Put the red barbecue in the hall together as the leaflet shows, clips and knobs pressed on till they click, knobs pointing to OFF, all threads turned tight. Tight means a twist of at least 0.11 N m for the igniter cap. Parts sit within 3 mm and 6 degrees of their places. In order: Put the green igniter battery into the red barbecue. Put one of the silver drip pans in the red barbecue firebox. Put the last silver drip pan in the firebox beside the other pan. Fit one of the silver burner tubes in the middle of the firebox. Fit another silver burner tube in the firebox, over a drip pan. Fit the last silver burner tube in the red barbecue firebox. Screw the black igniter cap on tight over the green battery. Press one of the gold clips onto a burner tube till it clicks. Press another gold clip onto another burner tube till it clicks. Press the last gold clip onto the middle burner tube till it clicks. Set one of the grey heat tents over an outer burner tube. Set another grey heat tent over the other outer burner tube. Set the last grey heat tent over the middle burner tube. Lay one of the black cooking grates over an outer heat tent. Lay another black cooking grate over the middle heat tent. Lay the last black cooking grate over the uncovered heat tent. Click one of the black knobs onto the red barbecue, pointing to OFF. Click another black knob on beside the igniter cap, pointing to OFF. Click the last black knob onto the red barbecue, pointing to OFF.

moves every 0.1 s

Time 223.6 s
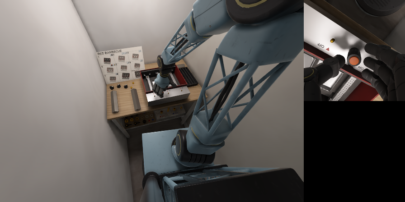C557 R518656375500600501428501430036t500469676i530528678m500529678r470528678e544501301

R500503500500454500500
R500505500500454499500
R500506500500454499500
R500505500500460500500
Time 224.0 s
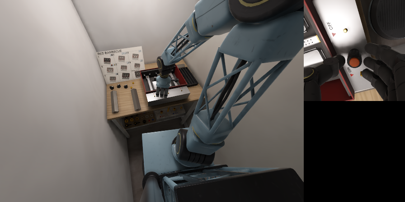C558 R518658375500600501495501400036t500469676i530528678m500529678r470528678e546502304

R500503500500468500500
R500501500500482500500
R500500500
hold
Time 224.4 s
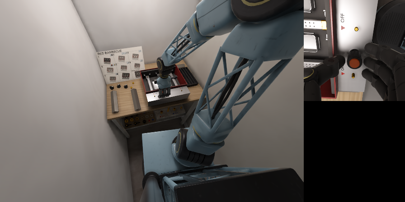C557 R518659375500600501525501403036t500469676i530528678m500529678r470528678e548502305

hold
Rt500503499i500499500m500498500r500498500
Rt500506499i500495500m500495500r500495500
Rt500509500i500492500m500492500r500491500
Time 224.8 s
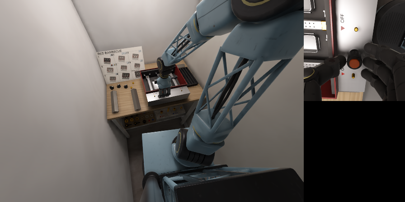C557 R518659375500600501524501403032t500471676i530527678m500527678r470526678e548502305

Rt500504500i500495500m500494500r500495500
Rt500499500i500496500m500501500r500495500
Ri500496500m500501500r500496500
Rt500511497i500496499m500494498r500496499
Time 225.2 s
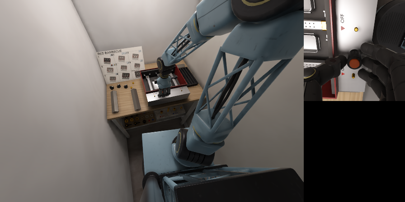C557 R518659375500600501524501403029t500473676i530519678m500525678r470519678e548502305

Rt500521493i500492497m500488497r500492497
R500500500500503500500t500527489i500490496m500485495r500489495
R500500501500513500500m500484495
R500500501500525500500i500494498m500481494r500494498
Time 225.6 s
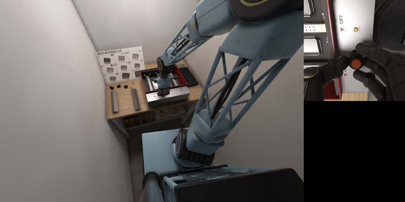C558 R518659376500600501512501401024t500480675i530510674m500527678r470508673e548502305

R501500500500536501500t500522491
R501499499500543501500t500520492i500499500m500479494r500499501
R501499498500546500500t500518493r500501501
R501500498500547500500t500517493i500502501m500480494
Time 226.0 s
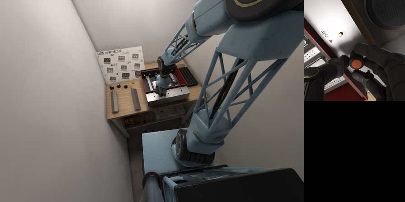C558 R518659376500600501454500411024t500480675i530508674m500527679r470507674e545502305

R500500498501547500500t500515494m500481495r500502501
R500500498501547500500t500514494i500503501m500483495r500503501
R499500498500546500500t500513495i500503501
R499500498500546500500t500512495
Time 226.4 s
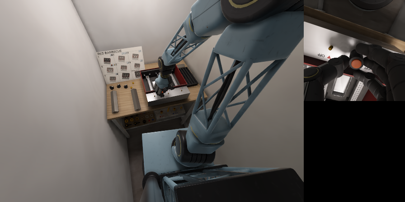C558 R519659375500600501409500458024t500479675i530511675m500527679r470510675e543502304

R499500498500546500500r500502501
R499500498500547500500t500513495r500501500
R499500498500547500500
R499500498500546500500t500516494i500499500m500483495r500499499
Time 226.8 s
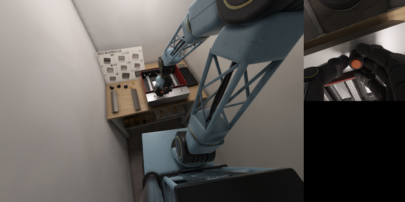C558 R519659375500600501403500522024t500479675i530512675m500526679r470511675e540501303

R498500498500546500500
R498500499500546500500
R498500499500546500500
R497500499500546501500
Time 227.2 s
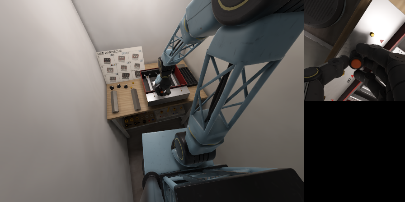C557 R519659374500600501436499577024t500479675i530511675m500526679r470510675e538501302

R497500499500547501500
R497500500500547500500
R497500500500546500500
R497500500500546500500
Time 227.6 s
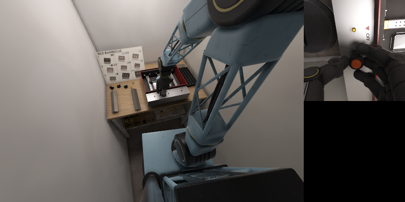C557 R518659374500600501496499600024t500479675i530511675m500526679r470510675e536501301

R498500501500546501500
R498500501500546500500
R498500501500546500500t500514495m500482495r500500501
R498500502500547500500
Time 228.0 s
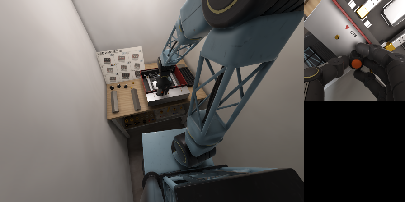C557 R517659374500600501558499581024t500479675i530511675m500527679r470510675e533501301

R498500502500547501500
R499500502500546501500
R499500502500546501500t500513495i500501500m500483495
R499500502500546500500t500512496i500501501r500501500
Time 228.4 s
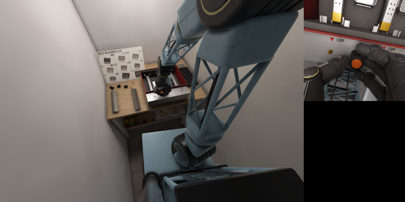C557 R517659374499600501596500529024t500479676i530511675m500527679r470510676e531501301

R500500502500546500500t500511496i500502501
R500500502500546500500
R500500502500546501500t500511496m500484495r500501500
R500500501500546501500
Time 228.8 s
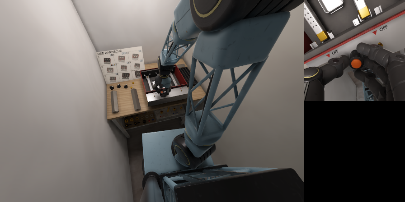C557 R517659375499600501593501464024t500479676i530513676m500527679r470511676e528502301

R501500501500546500500
R501500501500546500500
R501500501500544500500
R501500500500539500500
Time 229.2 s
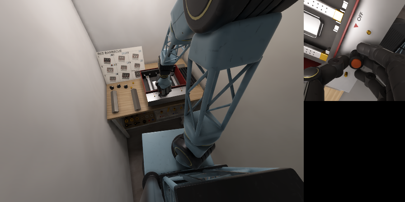C557 R517659375500600501553501415024t500479676i530513676m500527679r470512676e525502300

R501500500500532500500
R501500500500518500500
hold
hold
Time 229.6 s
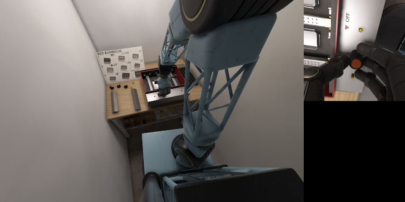C558 R518659376500600501533501406024t500479676i530513676m500527679r470512676e524502300

R500500499501500500500t500508497m500488497
Rt500502499m500497499
Rt500499500m500501500
Ri500501500r500501500
Ri500502500m500501500r500502500
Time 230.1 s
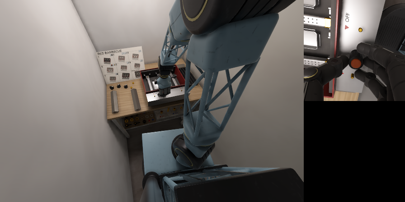C557 R517659375500600501533501406028t500477676i530513676m500528679r470512676e524502300

R500500500t500499500i500502500m500501500
Rt500497500i500504500m500504500r500504500
Rt500492499i500511501m500506499r500511501
Rt500492500i500512502r500513502
Rt500495500i500510502m500501500r500511502
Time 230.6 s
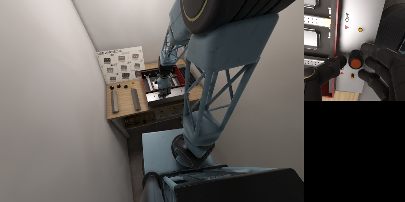C557 R517659375500600501533501406038t500472675i530523677m500533678r470522677e524502300

Rm500498500
Rm500497500r500503501
R500500500500497500500t500497500m500497499
R500499499500485500500t500497501i500501500m500497500r500501500
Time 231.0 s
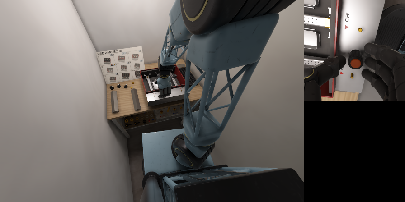C557 R517659375500600501534501406037t500471675i530527678m500531678r470528678e524502300

R501498498500472500500t500496501r500501500
R501495498500462500500
R501494499500457500500t500499500m500499500
R500494500500455500500t500501500
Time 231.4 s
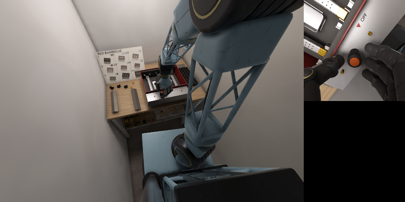C557 R518658375499600502575502434038t500468676i530528678m500529678r470528678e528501298

R500497500500454499500
R500498500500455499500
R500499500500456500500
R500499500499456500500
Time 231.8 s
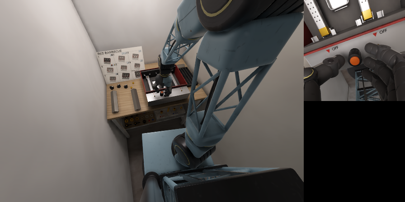C557 R518657375500600502600500492037t500469676i530528678m500529678r470528678e531501298

R500500500499455500500
R500500500500455500500
R501500500500456500500
R501500499500456500500
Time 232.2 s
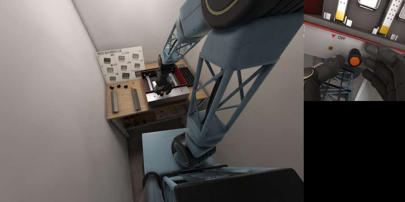C557 R518657375500600501584500554036t500469676i530528678m500529678r470528678e532501299

R500500500500455500500
R500500500500455500500
R500500500500456500500
R500500500500456500500
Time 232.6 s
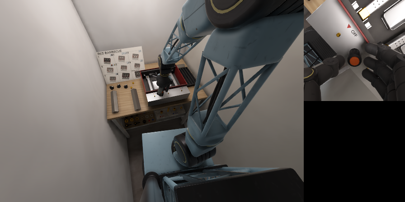C557 R518657375500600501536499593036t500469676i530528678m500529678r470528678e534501299

R500500500500455499500
R500500500500455499500
R500500500500456500500
R500500500500456500500
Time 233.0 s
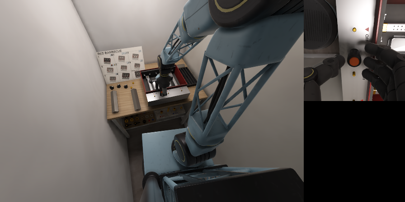C557 R518657375500600501473499596036t500469676i530528678m500529678r470528678e536501300

R500500500500456500500
R500500500500455500500
R501500500500455500500
R501500500500455499500
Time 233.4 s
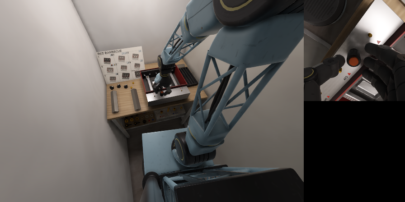C558 R518657375500600501425499567036t500469676i530528678m500529678r470528678e538501300

R500500500500456499500
R499500500500456500500
R500500500500456500500
R500499500500455500500
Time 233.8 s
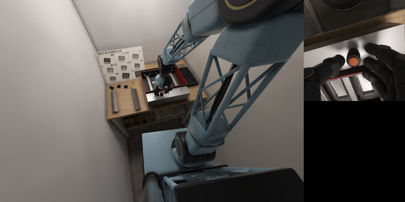C557 R518657375500600501400500501036t500469676i530528678m500529678r470528678e540501300

R500500500500455499500
R500500500500456499500
R500500500500456500500
R500500500500455500500
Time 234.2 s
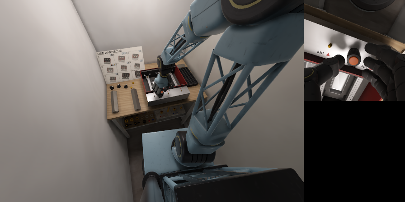C557 R518657375500600502419501441036t500469676i530528678m500529678r470528678e542501301

R501501500500455500500
R500504500500455499500
R500506500500455499500e502502506
R500506500500456500500e502502506
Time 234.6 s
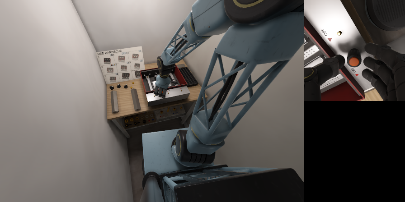C557 R518658375500600501472501404036t500469676i530528678m500529678r470528678e543501303

R500504500500460500500
R500502500500468500500
R500501500500482500500
hold
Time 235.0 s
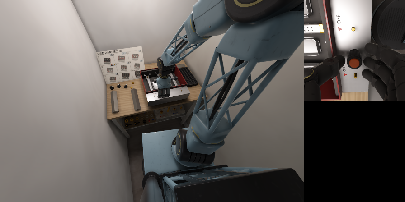C558 R518659375500600501516501401036t500469676i530528678m500529678r470528678e545502304

hold
Rt500501500i500499500m500499500r500499500
Rt500505500i500496500m500495500r500496500
Rt500508500i500493500m500492500r500493500
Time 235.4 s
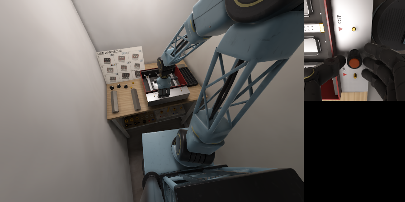C557 R518659375500600501517502401031t500472676i530526678m500526678r470526678e545502304

Rt500505500i500495500m500494500
Rt500502500i500495500m500499500r500495500
Rt500500499i500495500r500495500
Rt500504499i500499500m500497499r500499500
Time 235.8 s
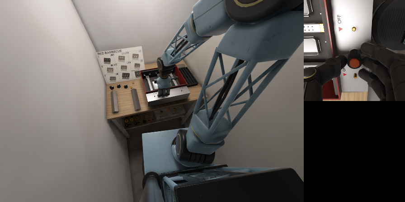C557 R518659375500600501516501401028t500473676i530520678m500525679r470520678e545502304

Rt500513495i500496498m500491497r500496498
Rt500523491i500492496m500486495r500492496
Rt500526489i500490496m500484495r500490496
hold
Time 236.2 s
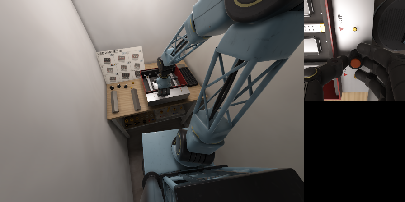C558 R518659375500600501517501401024t500478675i530512674m500526679r470511674e545502304

R501500499500509500500m500481494r500495499
R501500500500521500500i500498500m500480494
R501500500500533500500t500522491r500499500
R502500499500541500500t500521491
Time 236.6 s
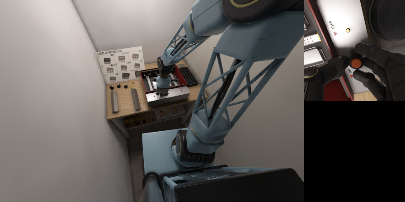C558 R518659376500600501483501401024t500479675i530509674m500527679r470508674e544502305

R502500498500545500500t500519492m500480494r500501500
R501500498501546500500t500518493i500501501
R501500498501547500500t500517493m500481494r500502501
R501500497500547500500i500502500
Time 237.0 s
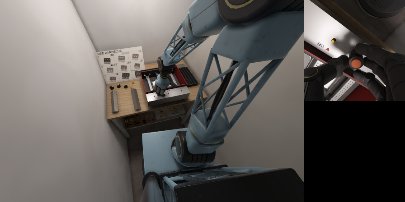C557 R518659376500600501427501432024t500479675i530510675m500526679r470510674e541502304

R501500497500547500500t500517493
R500500497500546500500t500516493m500482494r500501500
R500500497500546500500
R499500497500546500500t500517493
